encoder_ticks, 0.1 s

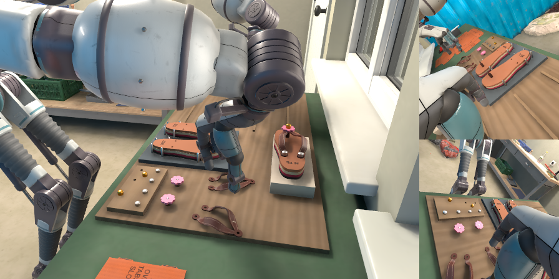R joints 109 46 -87 61 -62 99 60, 777 -387 112, 5 2 -100, -70 72 -3, 44, tips 21 14 153, 21 102 155, 9 54 93. L joints 116 38 -102 86 123 -54 -64, 752 67 101, 1 -1 -100, 13 99 -1, 47, tips 21 -12 154, 21 -104 155, 9 -54 93. Torso joints 414. Base. Camera 879 -910 464, -21 86 -47, 97 23 0
3292,2577,1053,2741,1347,3169,2728,44,21,14,153,21,102,155,9,54,93,3373,2480,888,3027,3443,1429,1323,47,21,-12,154,21,-104,155,9,-54,93,414,0,0,2048

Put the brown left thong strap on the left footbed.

3286,2615,1058,2759,1392,3076,2900,44,21,14,153,21,102,155,9,54,93,3375,2480,888,3029,3443,1429,1324,48,21,-11,154,22,-104,155,9,-54,93,412,0,0,2048
